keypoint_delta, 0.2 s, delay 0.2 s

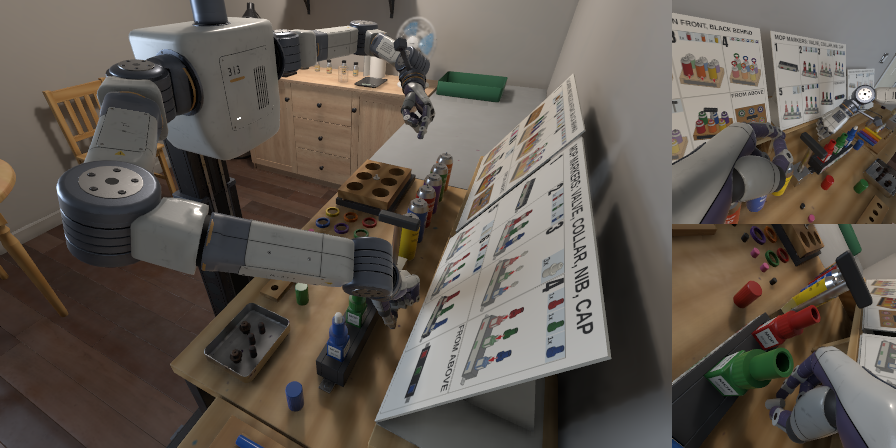R 106 532 412, 22 96 -17, 34 9 94, 0, tips 15 36 124, 16 59 125, 6 44 69, -9 40 61, -21 39 55. L 159 317 805, -56 64 -52, -68 0 74, 0, tips 33 -78 95, 28 -110 121, 5 -40 64, -9 -38 59, -22 -37 55. Base. Camera 601, 0 60 80, 100 1 0

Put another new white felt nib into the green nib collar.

R466418498503502510500501502t501506498i500493498m500500496r499500498l500501499 L500500500t500500500i500500500m500500500r500500499l500500500 B500500500
